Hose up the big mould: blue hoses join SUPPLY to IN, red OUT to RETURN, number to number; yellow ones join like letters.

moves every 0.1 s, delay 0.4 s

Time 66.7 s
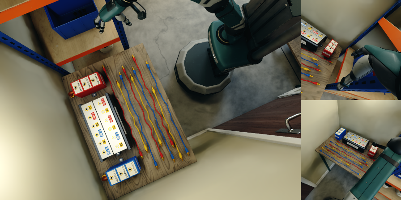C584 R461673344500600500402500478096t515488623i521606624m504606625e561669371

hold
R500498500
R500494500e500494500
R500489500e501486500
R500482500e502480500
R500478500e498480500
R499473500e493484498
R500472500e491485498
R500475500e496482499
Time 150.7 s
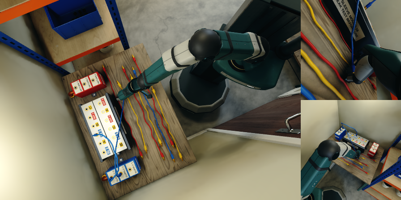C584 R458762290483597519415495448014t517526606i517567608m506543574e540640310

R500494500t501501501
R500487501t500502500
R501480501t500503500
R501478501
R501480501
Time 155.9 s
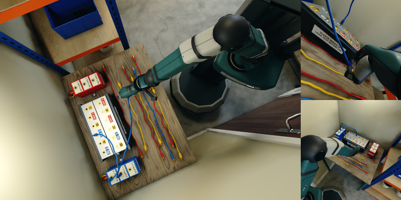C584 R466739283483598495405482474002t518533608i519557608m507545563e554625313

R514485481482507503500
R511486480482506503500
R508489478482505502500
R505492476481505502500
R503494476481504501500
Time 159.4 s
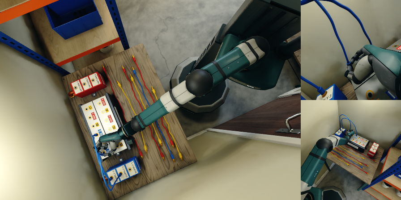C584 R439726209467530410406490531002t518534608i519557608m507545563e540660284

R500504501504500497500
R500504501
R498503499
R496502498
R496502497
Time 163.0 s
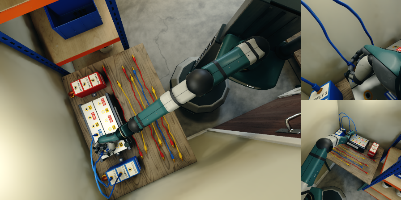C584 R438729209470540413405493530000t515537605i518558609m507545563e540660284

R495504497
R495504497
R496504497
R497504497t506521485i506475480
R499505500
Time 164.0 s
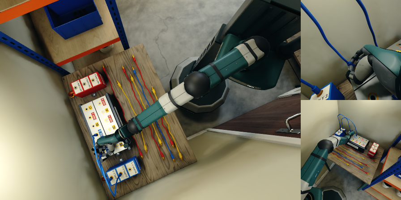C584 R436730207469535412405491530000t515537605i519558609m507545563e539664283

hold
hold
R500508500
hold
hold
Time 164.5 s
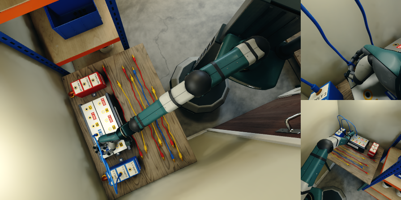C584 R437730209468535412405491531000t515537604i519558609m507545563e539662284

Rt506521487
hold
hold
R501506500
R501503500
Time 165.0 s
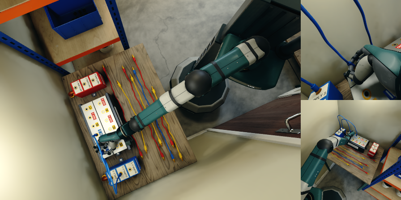C584 R437730209468535412405491531000t515537604i519558608m507545563e539662284

R500499500
R500496500
R500495500
hold
hold
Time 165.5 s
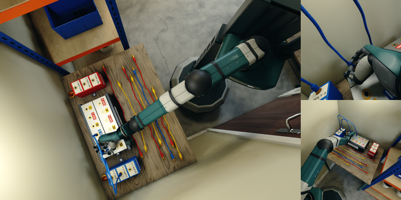C584 R438730209468535412405491531000t515536604i519557608m507545563e539662284

R500500500t507522487i506476479
hold
hold
R500500499499501496500
R500501497498501492500
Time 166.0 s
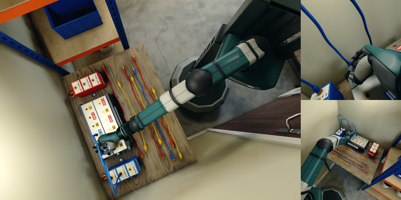C584 R438729209469536412405492531000t515536605i519557608m507545563e540661285

R500501496499501491500
R500501496499501491500
R499500497499501492500
R499500498499501494500
R500503499500501496500
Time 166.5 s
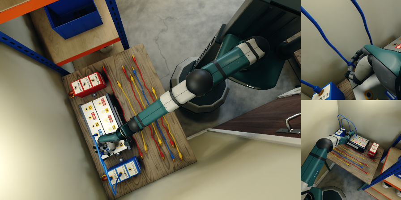C584 R438729209470536412405498532000t515536605i519557608m507545563e540660284

R500504499
R498503498
R496502498
R496502497
R496501498
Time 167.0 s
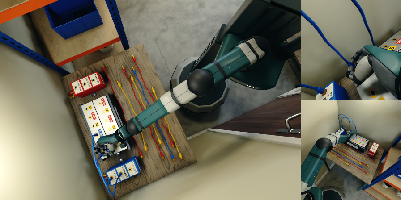C584 R438730207473538412406510533000t515536605i519557608m507545563e540660284

R496501497
hold
R500501500
R502502503
R503502504t505522487i506476479
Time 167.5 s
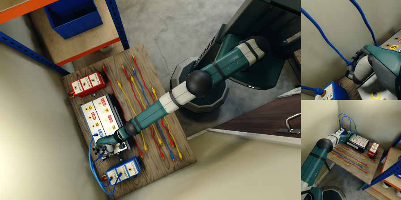C584 R436731206473539412406511533000t517536605i519557608m507545563e540662284

R503502504
R504503505
R505503506
R505505506
R505506506500501499500
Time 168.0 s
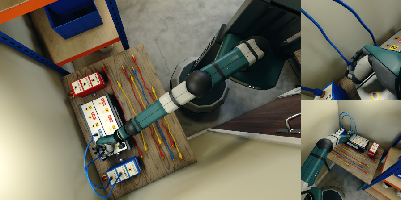C584 R436731207473538412406510534000t518535605i519557608m507545563e540662284

R504506505
hold
hold
hold
hold
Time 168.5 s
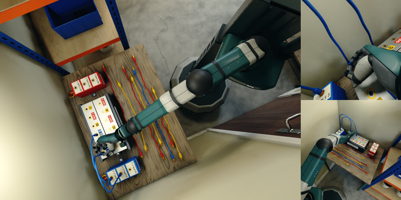C584 R437731208472538412406510534001t518535605i519557608m507545563e540660284

hold
Rt505522488i506476477
hold
hold
hold
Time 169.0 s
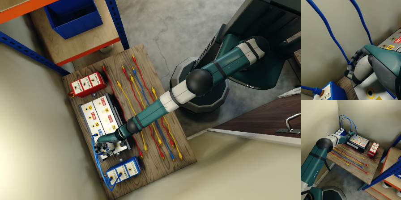C584 R437731209472537412406510534001t518535605i519557608m507545563e540660284

R503507503
R504508504
R506509505
R505509504
R504508502t503524484i505476480
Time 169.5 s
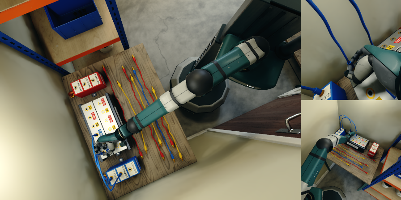C584 R437731209472537412406510534001t518535605i519557608m507545563e540660284

R503508502
hold
hold
R502509502
R502509501
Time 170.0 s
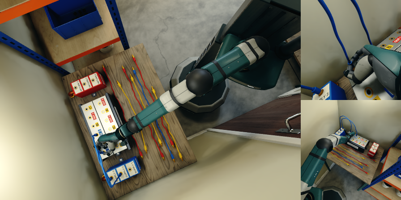C584 R437732209472537412406509534001t518535605i519557608m507545563e540660285

R502509502
R504509503
hold
R503509502
hold
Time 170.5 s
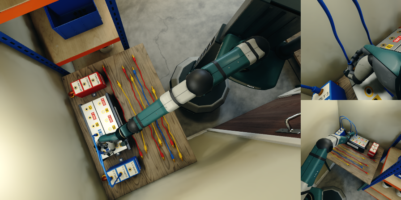C584 R438732209472537412406510534000t517536605i519558609m507545563e540660284

hold
Rt502512493i502486491
R502508503t499500500i500499500
Rt500498500i500502500
R502506502t500496500i500504500
R500499500500500501500t500493502i499506499m500499503
R500493499500499503500t500495501i499505498
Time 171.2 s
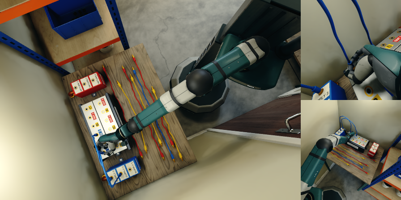C584 R438732209472537412406509534000t517536605i519558609m507545563e540660284

R499490499500499504500t500498501m500500506
R498489499500499505500i499500499m500500506
R498489500500499505500m500500506
R499491500500500504500m500500505
R499494500i500499500
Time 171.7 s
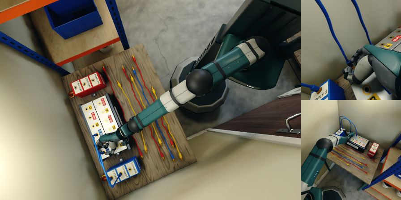C584 R438733209472538412406508534009t517530606i518565609m507544565e540660285

hold
R500500500500500500500
hold
Rt500504500i500495500
hold
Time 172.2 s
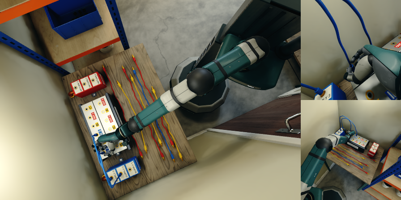C584 R437728209470536412405502533009t517530606i518565608m507544573e540659285

R501501500t500504500
Ri500495500
Rt500502500i500495500
Rt500502500
Rt500502500i500501500
R500500499t501507495i502491494m500500499
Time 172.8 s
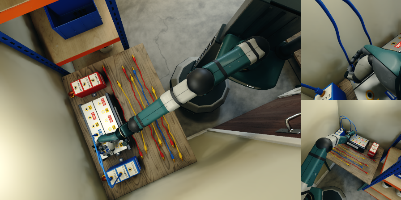C584 R438728209470536412405502533003t517534606i518560608m507544574e540659285

Rt502517489i504482487m500500497
Rt504524482i506475480
R500500501t504524482i506477481m500500497
R500500502500500501500t504526481i506476480m500500497
Ri506476481m500500497
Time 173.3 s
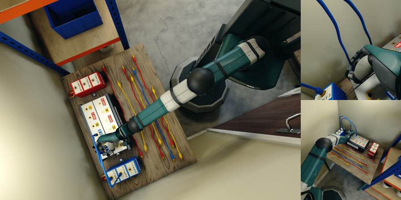C584 R438728209470536411405502532000t517537605i519556607m507544573e540659285

Rm500500497
Ri506475481m500500497
R500500501
Rt502520487i504481487m500500501
Rt500506497i501495497
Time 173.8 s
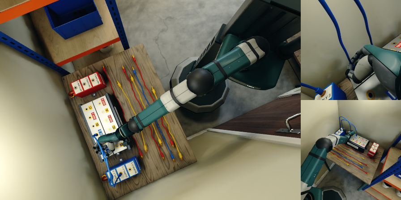C584 R438728209470536411405501532000t518539604i519554606m507544568e540659285

Rt499496501i499506501m499500508
Rt500495502i499507501
Rt500495502i499507501
Rm500500502
Rt500499500i500501500
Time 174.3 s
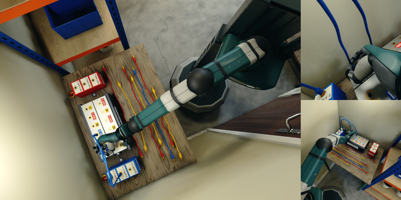C584 R437728209470536411405501532000t518538605i519554607m507544568e540659285

hold
R500499501i500499500
R501499502500500499500
hold
R500500501
hold
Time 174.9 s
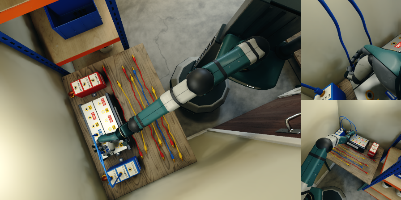C584 R437728209470536412405501533004t518533607i518562608m506543574e540659285

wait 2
Rt500504500i501495500
R500500499
Rt500504500i501495500
Ri500497500
Rt500502498i500495497
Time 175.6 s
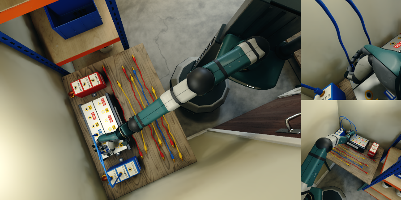C584 R438728210470536412406502533004t518533606i518561608m506543574e540658285

Rt502513491i503485490m500500497
Rt503522484i505477482
Rt504525482i506476480m500500497
Rt504527480i506475479m500500497
Rt504526481m500500497
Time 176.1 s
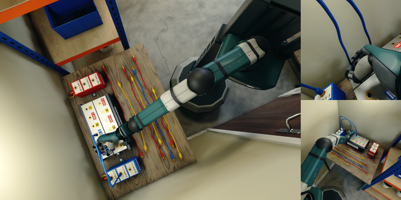C584 R438728209470536412406502533000t518536606i519556608m506543574e540658285

Rm500500497
Rt504524483i506476482m500500497
Rt503521486i505479485m500500497
Rt503522485i505478484m500500497
Rt502520487i504480486m500500497
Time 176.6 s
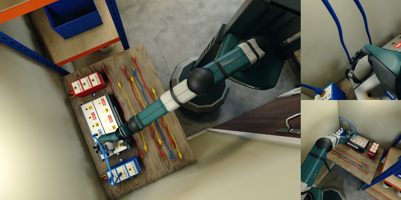C584 R438728209470536412406502533000t519539604i519554606m506543569e540658285

Rt502518489i504482488
Rt501513493i502488492m500500501
Rt500502499i500499498m500500506
Rt500496502i499506501
Rt500495502i499507501m500500506
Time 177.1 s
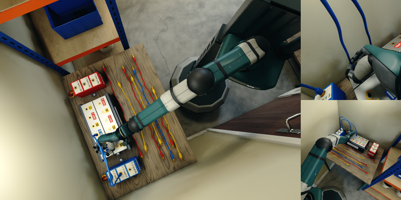C584 R438728209470536412406502533000t518539604i519554607m506544564e540658285

Rt499494502i498506501m500500506
Rt499497500i499503500m500499503
Rm500500502
Ri500499500
R500499501500500501500t500501500i500499500m500501501
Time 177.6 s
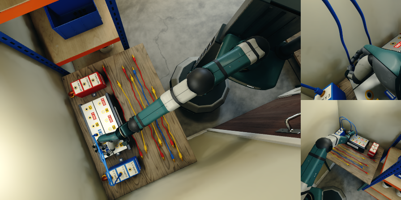C584 R438728210470536412406502533002t518535606i519560608m506543571e540658285

R501499502
hold
R500500501
hold
hold
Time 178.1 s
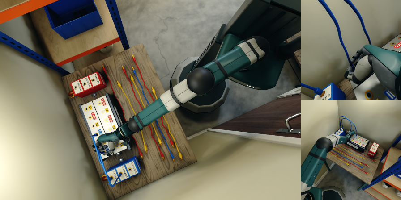C584 R438728210470536412406502533004t517533606i518561608m506543574e540658285

Ri500499500
Rt500504500i501495500
hold
R500500499499500499500i500495500
Rt501504497i501494496m500500499
R500500500500500500500t502515490i503484489m500500497
Rt503520486i505481485
Rt502517490i503484489m500500497
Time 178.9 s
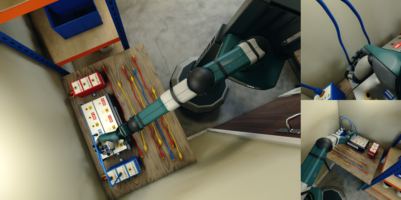C584 R438728210470536412406501533001t517535607i518559609m506544574e540658285

Rt502519489i503482488m500500497
Rt503521487i505480486m500500497
Rt503523484i505478483m500500497
Rt504526481i506475480m500500497
Rm500500497
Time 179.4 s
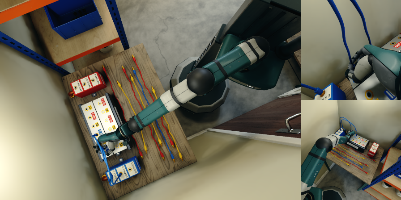C584 R438728210470535411406502533000t518539604i519555606m507544571e540658285

Rt504526481m500500497
Rm500500497
hold
R501499501t502519487i504482487m500500501
R501498501t501503499i501497497m500500506
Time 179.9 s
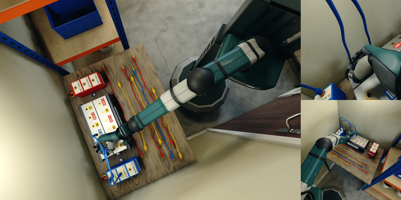C584 R438728210470535411406502533000t518539604i519554606m507544567e540658285

Rt500492502i499508501
Rt499490503i498510501m500500506
R500501500t499489503i498510501m500500506
R500505499t499495501i499505501m500499503
R500507499t500499499i500501500m500500502
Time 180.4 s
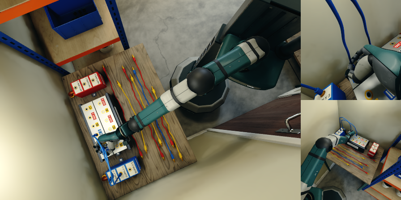C584 R438728210470536411406502533000t518539605i519555607m507544566e540658285

R500506499i500499500
hold
R500501500t500501500
hold
hold
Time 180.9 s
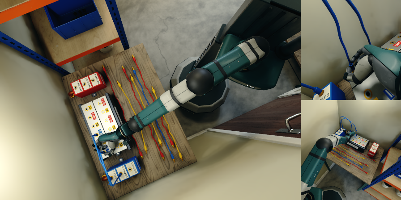C584 R438729210470536411406502533010t517529607i517565608m507543574e540659285

hold
R500500499t500504500i501495500
R499501499501500500500
Rt500504500i501495500
R500500500i500495500
Rt500498500i500499500
Rt501508495i502491494m500500499
Rt503518488i504483487m500500497
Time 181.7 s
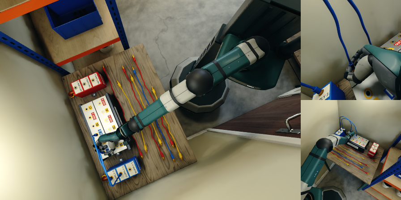C584 R438730209470536412405502533005t518532607i518561608m507543574e540660285

Rt504525483i505478482
Rt503523485i504478484m500500497
Rt503523486i505477483m500500497
Rm500500497
Rt503521487i505477484m500500497
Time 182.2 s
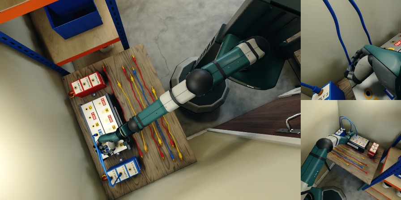C584 R437730209470536412405502533001t518535605i519558607m507543573e540660285

Rt503522486i505476483m500500497
R500500499500500500500t503521487i505477484m500500497
R501500498t503517490i504480487m500500497
R501501498t502514493i503483490m500500497
R500502498t502510495i503487492m500500497
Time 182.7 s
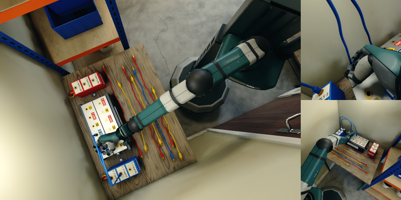C584 R437730209470536412405502533000t517537604i519558607m507543568e540660285

R500503500t502509496i502488493m500501498
R501503502t502512494i503486491
R501504501t502515492i503484490m500502500
R500505499t503518489i504482487m500501500
Rt503520488i504480485
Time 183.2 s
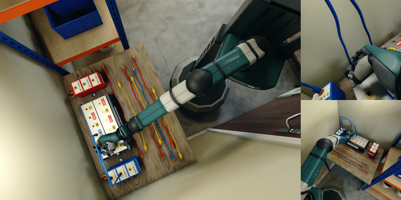C584 R438730209470536412405502532000t517536605i519558608m507544564e540660284

Rt503522486i504478483
Rt503523486i505477483
hold
Rt502518490i503482488
R501503500t501506497i501493496
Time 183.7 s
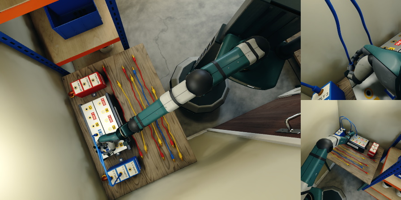C584 R437731209470536412405501532001t518536604i519557607m507545562e540661284

R501502500t500499500i500501500
R500502499t500496501i499503500
R500502499t500495501i500503500
R500498500
R500494501t500499499
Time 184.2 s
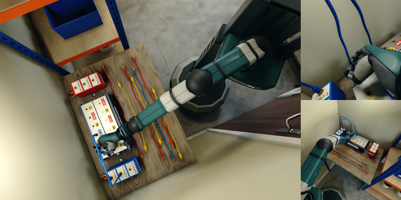C584 R438731209470536412405501532001t518536605i519558607m507545562e540661284

R500491501t500500499i500502500m500499502
R500492501t499500500m500499505
Ri499502500m500499506
Rt500499501m500500506
Rt500499501m499500506
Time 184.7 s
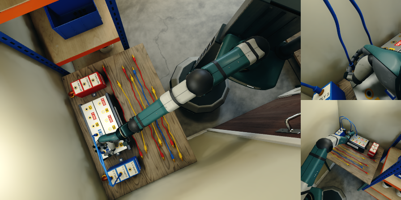C584 R438730209470536412405502532007t518531605i519561607m507545562e540660285

Rm499500505
Rt500504501i500496501m500500504
hold
R499500500499500500500t500504500i500495500
Rt500503500i501494500m500500501
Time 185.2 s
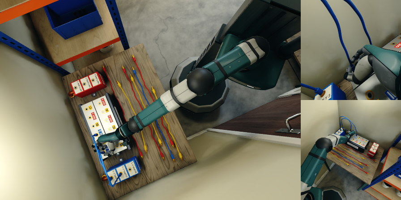C584 R438728209470536412405502533008t517530606i518564607m506544571e540658285

Ri501494500
Rt500502500i501495500
Rt501502498i501496497
Rt501511493i502488492m500500497
Rt502514491i503486490
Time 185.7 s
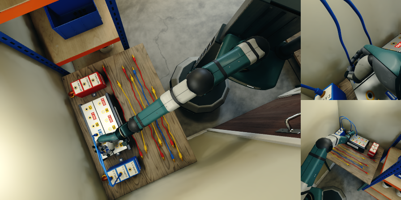C584 R437728209470535411406502533002t518534606i518559608m507544574e540659285

Rt501513493i502487492m500500497
Rm500500497
Rm500500497
Rm500500497
Rt501513493m500500497
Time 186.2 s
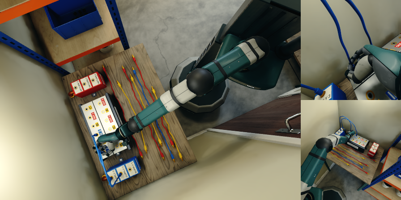C584 R437728209470535411406502533000t518537605i520553607m507544572e540659285

Rm500500497
Rm500500497
Rm500500497
Rm500500497
R500499501m500501498
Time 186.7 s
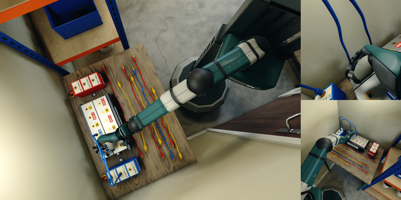C584 R437728209470535411406502533000t518537605i519553607m507544568e540659285

Rm500501498
hold
hold
Rt501511494i502489493m500500501
Rt501506497i501496497m500499505
Rt499499500i499504500m500499506
